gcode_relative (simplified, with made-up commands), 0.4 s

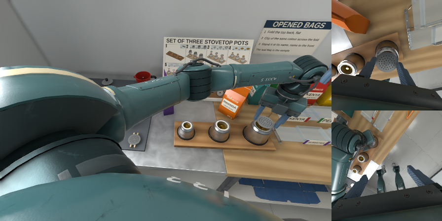R 478 -55 376, 0 0 -100, 0 -100 0, 110. L 589 36 120, 1 0 -100, 19 -98 0, 59. Base. Head 45 47. Camera 86 56 538, 48 48 -73, 71 -71 0

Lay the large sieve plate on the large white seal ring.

T2 G91 G1 X0.5 Y-1.5 Z-0.8 A0.0 B0.0 C0.0 S54.4
